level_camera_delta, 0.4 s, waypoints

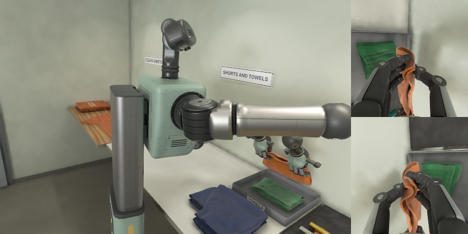R 617 519 933, 54 77 34, -63 64 -44, 4, tips 0 -9 143, 23 3 145, 0 12 146, -23 4 145. L 514 518 1089, 53 76 36, 64 -64 41, 3, tips 0 10 143, 23 -5 145, 0 -12 146, -23 -6 145. Base. Camera 722, 1 30 95, 100 -5 0

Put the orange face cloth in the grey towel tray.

R522563528500499499496t500506497i500500500m500494498r500499499 L520565528499499500497t500494497i500500500m500506498r500501500 B500500500
